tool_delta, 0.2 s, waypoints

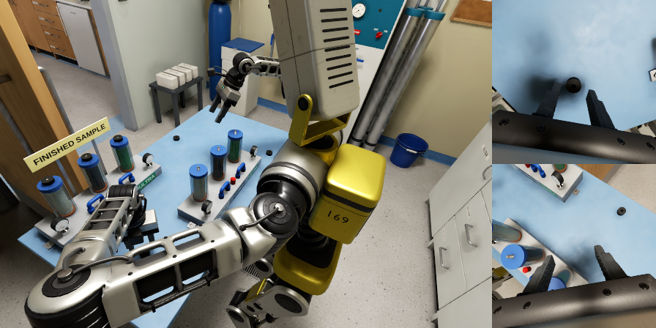R -75 492 837, -44 88 -17, -37 0 93, 67. L -243 668 386, 0 100 2, 93 -1 37, 44. Base. Camera 717, 5 66 75, 100 -8 0

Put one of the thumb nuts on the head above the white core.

R500500500 L499499510500500500500 B500500500
